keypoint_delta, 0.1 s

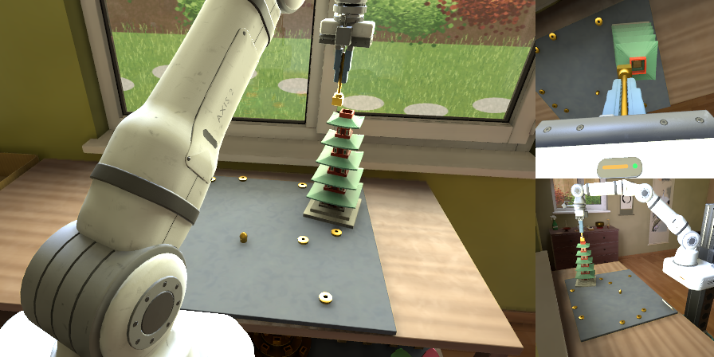R 176 214 827, 0 100 0, 93 0 -36, 7. Base. Camera 600, 1 51 86, 100 -2 0

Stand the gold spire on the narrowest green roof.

R521502492507501498493501503 B500500500
